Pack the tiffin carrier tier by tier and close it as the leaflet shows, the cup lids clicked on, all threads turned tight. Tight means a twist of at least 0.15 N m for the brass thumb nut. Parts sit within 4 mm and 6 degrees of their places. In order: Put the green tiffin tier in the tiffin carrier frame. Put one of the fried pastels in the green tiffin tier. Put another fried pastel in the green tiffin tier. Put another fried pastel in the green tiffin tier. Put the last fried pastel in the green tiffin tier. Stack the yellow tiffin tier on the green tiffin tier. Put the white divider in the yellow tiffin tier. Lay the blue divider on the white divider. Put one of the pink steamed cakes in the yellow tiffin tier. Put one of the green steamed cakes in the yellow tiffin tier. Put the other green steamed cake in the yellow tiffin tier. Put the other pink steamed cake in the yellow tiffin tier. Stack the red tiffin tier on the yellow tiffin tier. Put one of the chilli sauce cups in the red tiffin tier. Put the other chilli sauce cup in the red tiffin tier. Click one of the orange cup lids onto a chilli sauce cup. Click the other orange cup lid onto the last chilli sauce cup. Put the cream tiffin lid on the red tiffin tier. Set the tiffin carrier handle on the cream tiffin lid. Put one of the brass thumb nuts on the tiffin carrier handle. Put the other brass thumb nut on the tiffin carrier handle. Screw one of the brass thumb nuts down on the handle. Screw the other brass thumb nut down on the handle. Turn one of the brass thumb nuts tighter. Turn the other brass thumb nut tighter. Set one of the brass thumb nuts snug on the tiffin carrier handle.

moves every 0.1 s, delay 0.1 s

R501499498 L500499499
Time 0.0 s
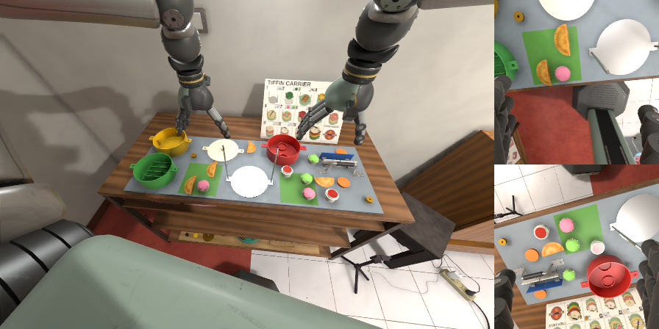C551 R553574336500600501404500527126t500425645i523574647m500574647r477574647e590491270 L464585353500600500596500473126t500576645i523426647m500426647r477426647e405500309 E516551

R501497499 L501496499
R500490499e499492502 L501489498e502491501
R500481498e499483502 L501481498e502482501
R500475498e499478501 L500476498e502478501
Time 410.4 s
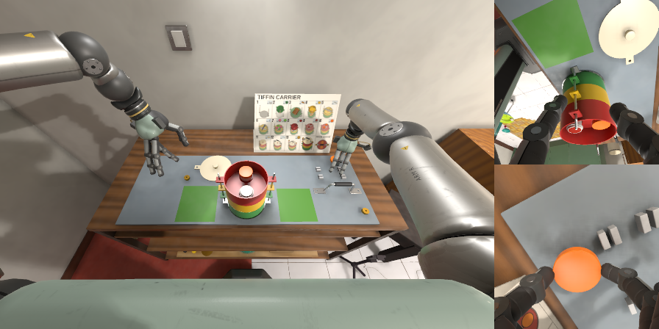C552 R611662386501600500465500406048t500467645i523589640m500532646r477589639e584568316 L439604343536593490542493590045t500544645i523408637m500482657r477408637e376521284 E500552

hold
R500492497
R499485496
R494476493500498501500
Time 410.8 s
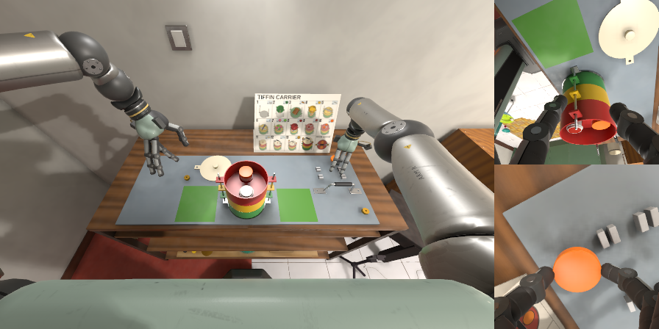C552 R611660386501600500465500406048t500467645i523589640m500532646r477589639e584567315 L439604343536593490542493591045t500544645i523408637m500482657r477408637e376521284 E500552

R487468489500495501500
R479460485500491500500e537466486
R473455481501488500500e536468482 Le503500503
R469453479500486500500e525465484
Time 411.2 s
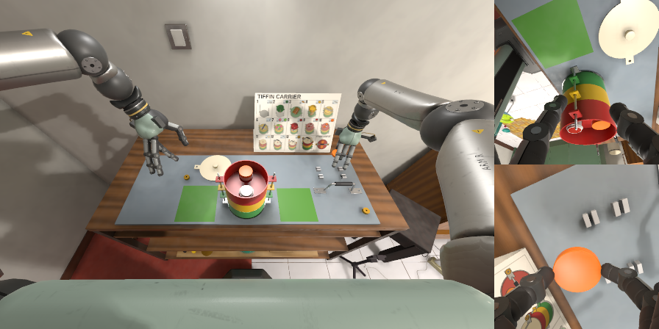C552 R605644382500600501474501403048t500467645i523589640m500532646r477589639e598552311 L439603343536593490542493591045t500544645i523408637m500482657r477408637e376520284 E500552

R466451480500485500500e513460488
R465453479499485500500e506460489
R466451479499485501500e501462491
R466451478499484501500e498463491
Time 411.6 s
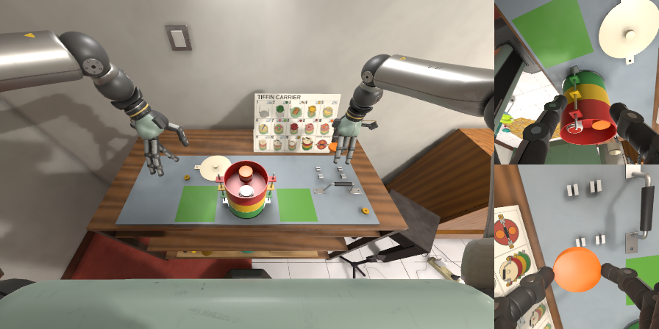C552 R591625374501600502496502400048t500467645i523589640m500532646r477589639e608536304 L439604343536593490542493591045t500544645i523408637m500482657r477408637e376521285 E500552

R465453477499484500500e494464492
R461461476499483500500e490465493
R456471473499480501500e489471495
R450483470499477500500
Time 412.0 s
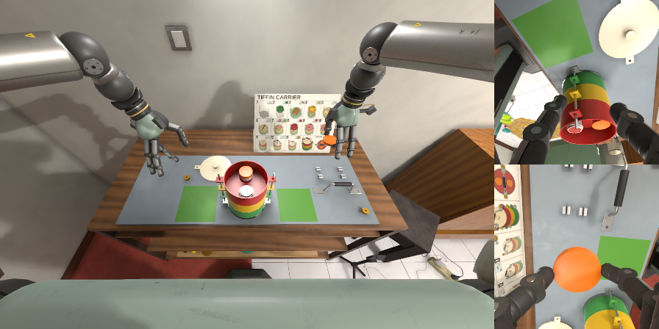C552 R575607364500600501521501402048t500467645i523589640m500532646r477589639e607520299 L439604343536593490542493590045t500544645i523408637m500482657r477408637e376521285 E500552

R447493469500476500500
R448499469500476501500
R447500469500476501500
R448501469500476500500e478492510
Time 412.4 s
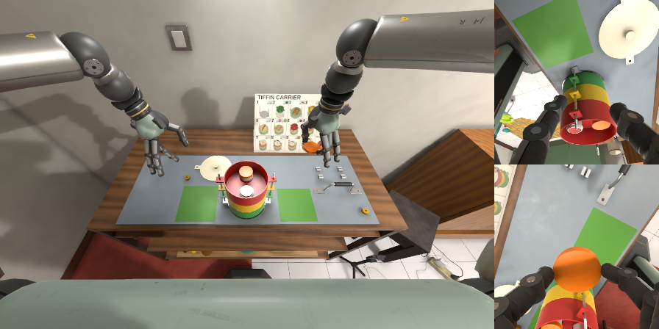C552 R552604351500600502555501416048t500467645i523589640m500532646r477589639e604514298 L439604343536593490542493590045t500544645i523408637m500482657r477408637e376521285 E500552

R447502469500476500500e474491511
R447504469500476501500
R447508469500476501500
R449512470500476500500
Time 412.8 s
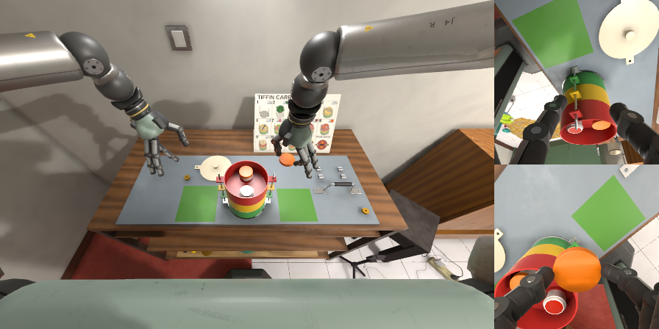C552 R529606338500600502581501441048t500467645i523589640m500532646r477589639e593511303 L439604343536593490542493590045t500544645i523408637m500482657r477408637e376521285 E500552

R450515470500476500500
R451516471500477501500e458504515
R452516471500478500500e456504513
R461517476500482500500e463512513
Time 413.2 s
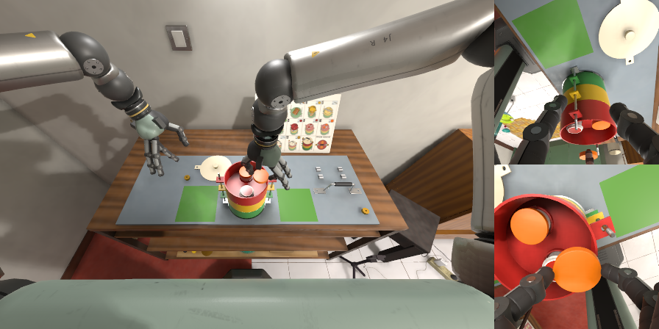C552 R507613326500600502596501473048t500467645i523589640m500532646r477589639e577511309 L439604343536593490542493591045t500544645i523408637m500482657r477408637e376521285 E500552

R474519484500487501500
R488518492500493501500
R498516497
R502509499
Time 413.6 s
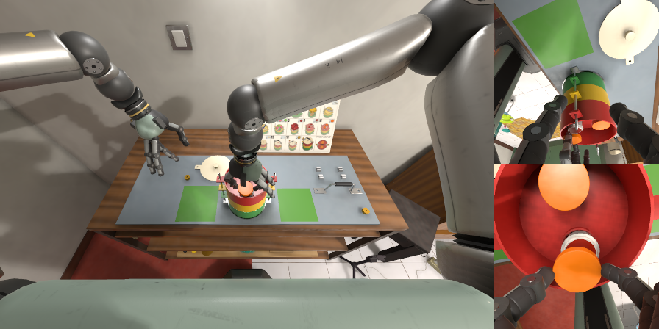C552 R497620320500600502599500490048t500467645i523589640m500532646r477589639e564516314 L439604343537593490542493591045t500544645i523408637m500482657r477408637e377521285 E500552

hold
hold
hold
hold
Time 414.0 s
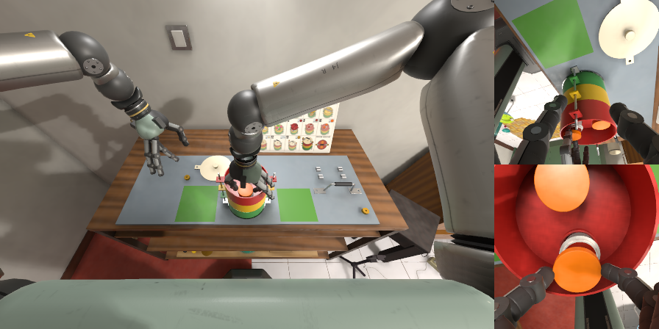C552 R497622320499600502599501489048t500467645i523589640m500532646r477589639e564518315 L439604343536593490542493590045t500544645i523408637m500482657r477408637e376521285 E500552

hold
R502500500
R503500501
hold
hold
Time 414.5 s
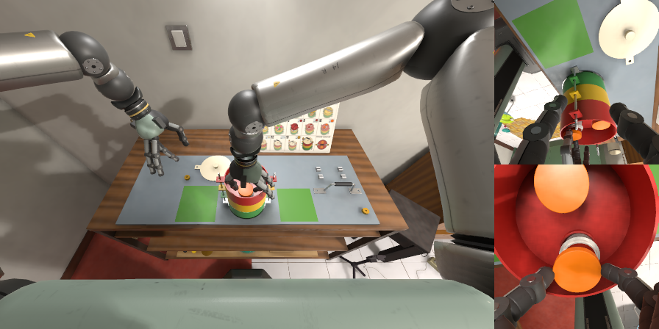C552 R497622321499600502599501489048t500467645i523589640m500532646r477589639e564518315 L439604343537593490542493591045t500544645i523408637m500482657r477408637e376521285 E500552

hold
R502499500
R502500501499500501500
R503501502498500501500
R503501502
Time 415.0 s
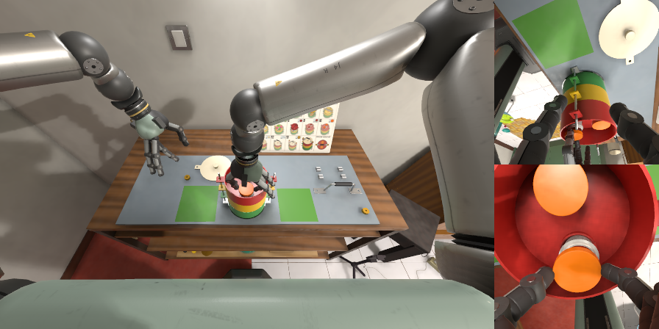C552 R497622321499600501599501489048t500467645i523589640m500532646r477589639e565518315 L439604343537593490542493591045t500544645i523408637m500482657r477408637e376521285 E500552

R503501502499500500500
R502503500
R501505499
R500505498
